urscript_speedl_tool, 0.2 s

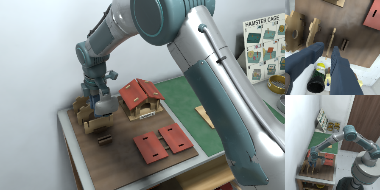R -125 661 633, 0 100 0, 43 0 -90, 23. Base. Camera 778, 3 67 74, 100 -5 0

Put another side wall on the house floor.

speedl(in_tool([0.003, -0.011, 0.076, 0.00, 0.00, 0.00]), a=5)
rq_move(190)
set_base([0.000, 0.000, 0.00])
